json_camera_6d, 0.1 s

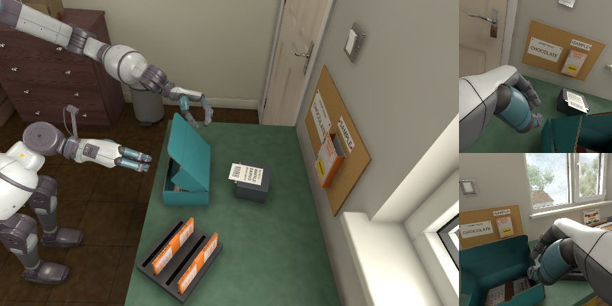R -266 19 839, 60 22 77, 73 23 -64, 18, tips 21 39 153, 30 77 155, 6 77 154. L -111 -116 1078, 33 94 0, -92 33 -20, 17, tips 21 -39 153, 30 -77 154, 6 -77 154. Base. Camera 1570, 7 -70 -71
{"right": {"position": [-0.266, 0.019, 0.839], "rotation": [0.319, -0.948, 0.022, 0.731, 0.231, -0.642], "gripper": 0.018, "thumb": [0.021, 0.039, 0.153], "index": [0.030, 0.077, 0.155], "middle": [0.006, 0.077, 0.154]}, "left": {"position": [-0.111, -0.116, 1.078], "rotation": [0.193, -0.066, -0.979, -0.923, 0.325, -0.204], "gripper": 0.017, "thumb": [0.021, -0.039, 0.153], "index": [0.030, -0.077, 0.154], "middle": [0.006, -0.077, 0.154]}, "base": [0.000, 0.000, 0.000]}

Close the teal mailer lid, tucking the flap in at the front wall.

{"right": {"position": [-0.265, -0.003, 0.831], "rotation": [0.285, -0.949, 0.132, 0.786, 0.152, -0.599], "gripper": 0.018, "thumb": [0.021, 0.039, 0.153], "index": [0.030, 0.078, 0.155], "middle": [0.006, 0.078, 0.154]}, "left": {"position": [-0.068, -0.115, 1.078], "rotation": [0.122, 0.007, -0.992, -0.972, 0.202, -0.118], "gripper": 0.017, "thumb": [0.021, -0.039, 0.153], "index": [0.030, -0.077, 0.154], "middle": [0.006, -0.076, 0.154]}, "base": [0.000, 0.000, 0.000]}
